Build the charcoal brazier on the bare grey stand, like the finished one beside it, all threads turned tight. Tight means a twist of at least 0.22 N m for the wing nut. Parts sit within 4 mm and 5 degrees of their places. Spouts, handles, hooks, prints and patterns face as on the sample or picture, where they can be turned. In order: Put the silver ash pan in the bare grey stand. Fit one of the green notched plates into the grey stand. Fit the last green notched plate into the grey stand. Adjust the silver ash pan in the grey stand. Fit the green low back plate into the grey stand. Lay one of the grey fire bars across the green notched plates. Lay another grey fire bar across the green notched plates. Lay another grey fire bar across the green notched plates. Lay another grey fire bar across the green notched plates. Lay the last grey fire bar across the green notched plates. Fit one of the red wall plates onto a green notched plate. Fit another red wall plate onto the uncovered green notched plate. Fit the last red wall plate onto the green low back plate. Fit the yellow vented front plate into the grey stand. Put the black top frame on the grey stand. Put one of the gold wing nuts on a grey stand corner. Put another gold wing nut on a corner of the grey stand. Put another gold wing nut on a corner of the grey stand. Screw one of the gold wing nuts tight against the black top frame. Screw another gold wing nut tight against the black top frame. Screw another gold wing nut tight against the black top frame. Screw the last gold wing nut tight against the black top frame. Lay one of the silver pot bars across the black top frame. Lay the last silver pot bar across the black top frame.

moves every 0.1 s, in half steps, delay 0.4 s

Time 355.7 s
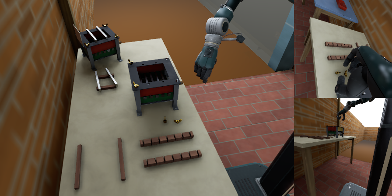C543 R560644422498600497454496411014t517526607i517568608m506543574r490540566l478539560e618561501

hold
hold
hold
hold
hold
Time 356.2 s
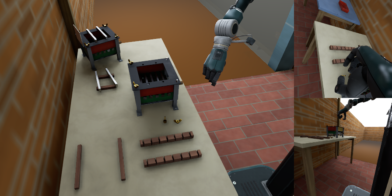C543 R566644419498600497454496411014t517526607i517568608m506543574r490540566l478539560e625561496

hold
R502500498
hold
hold
R498506496500508500500
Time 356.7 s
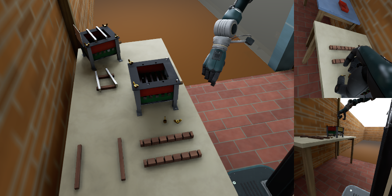C543 R566644418498600497454496411014t517526607i517568608m506543574r490540566l478539560e625561496

R492514495500518500500
R485522493502528500500
R481528492502534500500
R481530492500538500500
R481530492500540500500
R479530492500540500500
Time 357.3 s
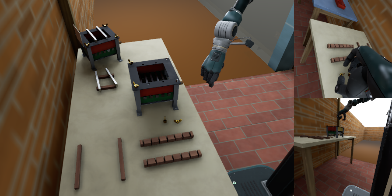C543 R564646418498600497446496416014t517526607i517568608m506543574r490540566l478539560e624561496

R476530494502540500500
R478530494502540500500
R478530494500540500500
R478530494500540500500
R478530494500540500500
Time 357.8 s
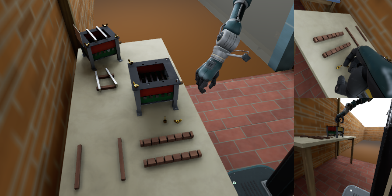C543 R558654417498600499421497439014t517526607i517568608m506543574r490540566l478539560e615563493

R478530494500540500500e456522474
R478530494500538500500e458524473
R476530494502538500500
R480530494502540498500
R480530494500540498500
